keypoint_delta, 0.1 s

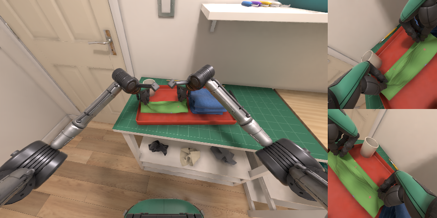R 89 388 433, 0 100 1, -26 -1 97, 0, tips 14 40 123, 20 48 125, 5 48 125, -13 47 121, -28 49 109. L -94 397 421, 0 100 0, -22 0 -97, 0, tips 14 -40 125, 22 -50 126, 8 -51 127, -13 -47 122, -28 -49 109. Base. Head 0 36. Camera 457, 0 73 68, 100 0 0

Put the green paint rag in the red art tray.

R500512516500497482500500482t505527487i499484493m500493496r500501500l500500500 L500507514500497482500500482t506467484i497520491m496512493r500500500l500500500 B500500500
